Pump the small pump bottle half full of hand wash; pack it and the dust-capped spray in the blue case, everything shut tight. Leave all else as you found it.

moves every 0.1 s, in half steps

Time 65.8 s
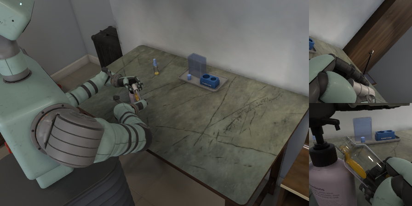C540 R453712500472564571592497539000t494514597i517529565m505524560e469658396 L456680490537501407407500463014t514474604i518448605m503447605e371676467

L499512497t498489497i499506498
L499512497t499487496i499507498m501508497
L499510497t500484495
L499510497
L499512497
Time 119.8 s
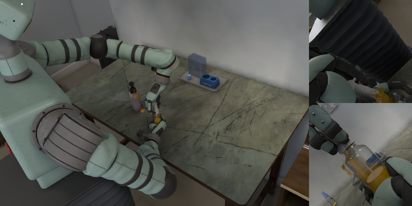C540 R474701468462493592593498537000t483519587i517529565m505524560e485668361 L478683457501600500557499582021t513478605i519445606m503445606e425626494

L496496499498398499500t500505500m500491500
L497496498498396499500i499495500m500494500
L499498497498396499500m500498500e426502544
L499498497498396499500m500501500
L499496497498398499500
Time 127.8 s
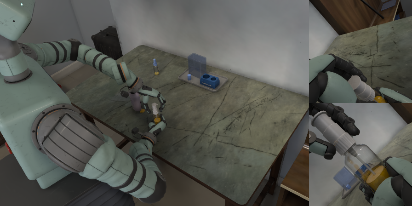C540 R477701469484493598599498516000t483519586i517529565m504524560e476673361 L478683456507596474403501478033t513483605i518438606m503438605e393635508

R504496501500524500500 L489504509427418469500
R503496499500518500500 L487506505431424455500
R504496498501514498500 L487506501440430449500
L487506498452438447500
R502498497502504501500 L490508498462446449500
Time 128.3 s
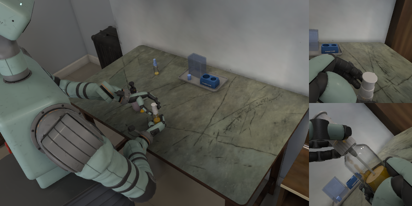C540 R478701470499493600600497501000t483519586i517529565m504524560e470675363 L477684457567555450440501420033t513483605i518438606m503438605e364667484

L493506495474458460500
L495504494485470473500
L497502498494484484500
L498500499499494494500
hold
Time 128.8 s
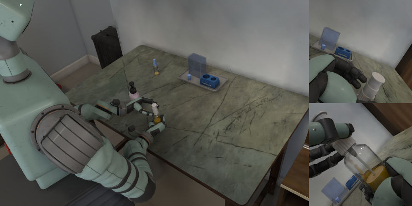C540 R479701469500493600600498500000t483519586i517529565m504524560e470675363 L477684457587532462460500408033t513483605i518438606m503438605e356677457

hold
hold
hold
hold
hold
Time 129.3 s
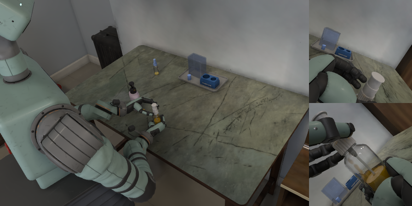C540 R479701469500493600600498500000t483519586i517529565m504524560e470675363 L477684457587532462460500408033t513483605i518438606m503438605e356678457

R498496499
hold
hold
hold
hold
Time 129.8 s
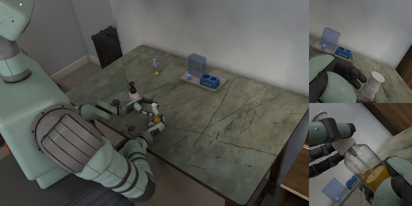C540 R479701469500493600600498500000t483519586i517529565m504524560e470675363 L477684457587532462460500408033t513483605i518438606m503438605e356678457

L499498497500502500500t500496500i500504500m501503501
L499498497500504500500t500494500i500506500m501504501
L499498497i500506500m500505500
Lt500494500i500506500m500506500
Lt500495500i500506500m500506500
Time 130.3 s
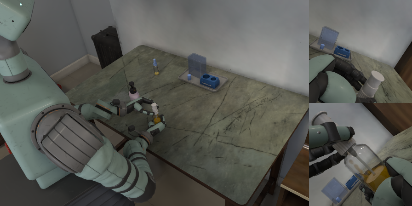C540 R479701469500493600600498500000t483519586i517529565m504524560e470675363 L477684457586532461459500409023t513478605i518443606m503442606e356677458

Lt500495500i500506500m500506500
L499498497500502500500t500498499i500503499m500501499
Lt502480493i499513495m500506497
Lt504464482i498523489m500511494
L498496499500502500500t507455471i498530483m501516492
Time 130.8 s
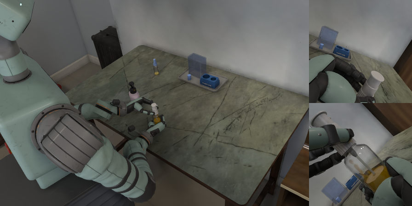C540 R479701469500493600600498500000t483519586i517529565m504524560e470675363 L477684456586532460458500409016t512475604i519447605m503446605e356677459

R498496499498498499500 L500496500500512500500t508457473i497529484
R498498499498494499500 L500498500500522500500i496529484m501517492
R496498499500488500500 L502498501502528501500
R494496498500480500500 L502498501502534501500t508457472
R491496499500472500500e545482492 L502496501500538500500t507459474i498527486m500514494
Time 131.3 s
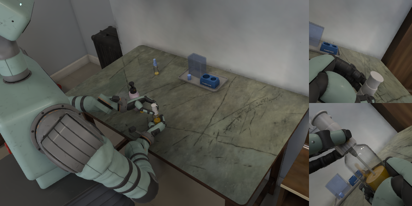C540 R478701469492493599600497508000t483519586i517529565m504525561e473674362 L477684456576532444440501420014t512475605i519448605m504447604e358671476

R490496498498468499500e552478495 L502496501500538500500t505462480i498525488m500513495
R488496496498464499500 L503498499501536503500t507460477i498527487m500514495
R485496497498460499500 L502498501501534503500t507458475i498528486m500515494
R485494497498460499500 L503498499499528502500t508455471i498530483m500516493
R488494496498462499500 L504498498499522502500
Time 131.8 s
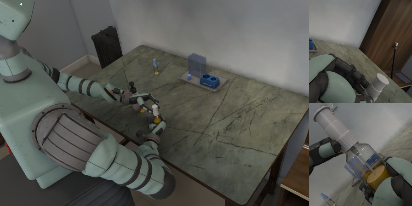C540 R474701468461493592592498539000t483519586i517529565m505525562e486668361 L477684457556533424419501441008t510471604i518452605m504450604e365655497

R488496496498468496500 L502498497502516501500t509462476i498525485m500513493
R492498497498478496500 L501498496502510501500t507476484i499514492m500508497
R497496498498488499500 Lt507476484m501509497
R498496499 L499496494500502500500t502507506i501492506m500499504
Lt502507506i501493505m501500503
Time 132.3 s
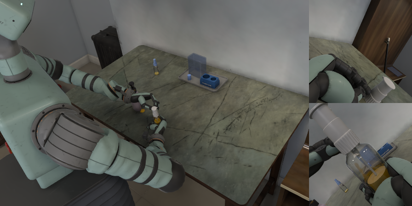C540 R472701467446493584584497554000t483519586i517529564m504525561e492664363 L477684457549533419415500448000t510458599i517462601m503455602e369650501

Ri500502494 L501498496t503504504i501496504m500502502
Lt503501501i500501501m500502500
Lt505482491i498514493m500508496
Lt507467478i497525485m501514492
Lt509462470i496528480m501516490
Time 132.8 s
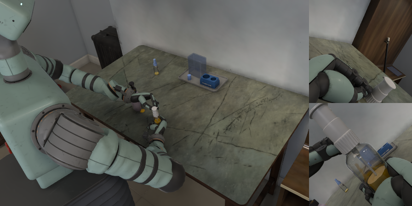C540 R472701467445493584584497554000t483519586i517529564m505525561e492663363 L477684457549533419414500448000t511459602i518460604m503456605e369650501

Lt508467475i497522485m502515491
Lt506476483i498517489m502512493
Lt505482489i498514492m501509495
Lt505487492i499511494m501508496
Lt504491495i499509495m502506497
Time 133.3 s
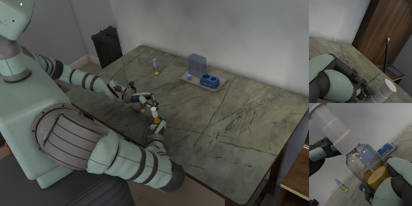C540 R472701467446493584584496554000t483519586i517529564m504525561e492664363 L477684457549533419414500448000t511450599i517463603m502458604e369650501

Lt504495498i499506497m502503499
Lt503500500i500503498m502501499
Lt501508504i501498500m501499500
Lt501509505i502496500
Lt500509505
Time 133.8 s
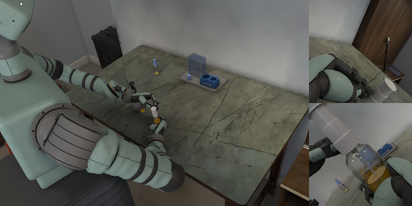C540 R472701467446493584584496554000t483519586i517529564m504525561e492664363 L477684457549533419414500448000t512452600i518462603m503457605e369650501

L496498499t499516505i502492502m500494501
L495494504503500499500t498526504i502484503m499487501
L495486504509502504500t498532504i502478503m499485501
R498496499498500499500 L495478504519502511500t498531504i502479502
R500496500497502501500 L494470508532502517500t500522501m500490500
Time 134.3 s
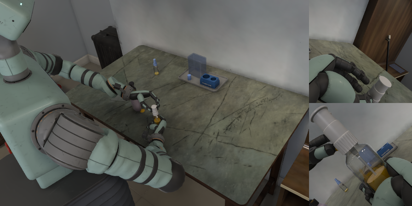C540 R472701467446494584584496554000t483519586i517529565m504524561e492663363 L476683459547541422414500449022t510476605i521441606m502443606e370645505

R501498498494506501500 L492460512541504521500t501509500i499496500m501494500e549382559
R501498498493508503500 L494454508551506528500i498499500e573356553
R503496499493510503500 L500456500560508532500t501500500
R503496499492512502500 L507464486567510534500
R503496499491512503500 L514474473568512535500t501499500i499500500
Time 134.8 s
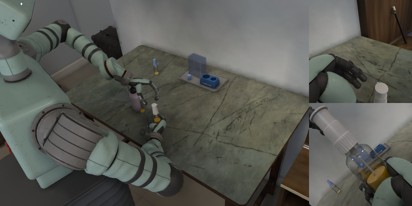C540 R472701468453499588588501547000t483519586i517529565m504524561e490665360 L475674461527583452411502455035t511485605i519437605m503437606e390612515

R503494499492512504500 L514480469563512532500
R503496499492512504500 L514482473555510526500t501500500i499501500e614432455
R500498500492508502500 L510486478544508521500e592446454
R500498500494506501500 L507488483533506516500e566466461
R499496502496506502500 L504492488522504510500
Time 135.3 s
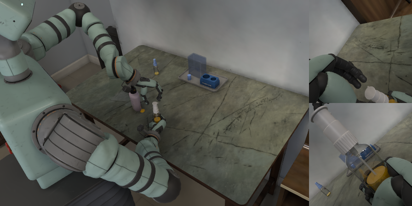C540 R474701469461504592592507539000t483519586i517529565m504524561e488668358 L478671456503600494407501463034t512484605i518438605m503437606e416596506

R499496502497504501500 L501494491513502506500
R498498499498502499500
hold
R498496499
hold
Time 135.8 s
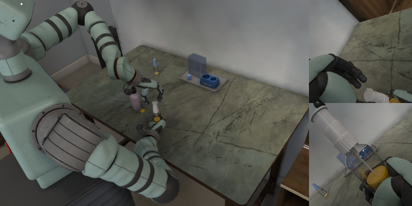C540 R474701469463505593593508537000t483519586i517529565m504524561e487668357 L478671456501600500407500464034t512484605i518438605m503437606e419594503

hold
hold
hold
L499514504496498502500
L500530510494498505500
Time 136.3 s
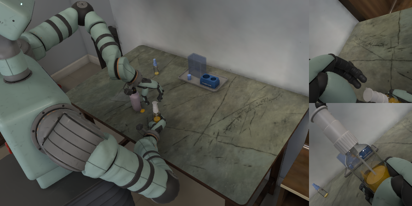C540 R474701469463505593593508537000t483519586i517529565m504524561e487668357 L478671456500600499407500464034t512484605i518438605m503437606e419595504

L500536507
L499536502
L498532496
L498528496
L497516498
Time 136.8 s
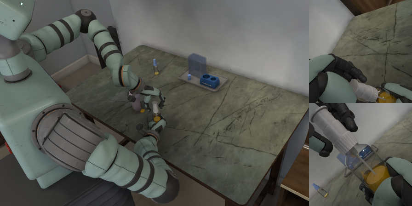C540 R474701469463505593593508537000t483519586i517529565m504524561e487668357 L479681457498600497407497463034t512484605i518438605m503437606e419603504

L498502499
hold
hold
L498496499498502499500t501497500i500502500m500504500
L498496499498504499500t501494500i500505500m500506500
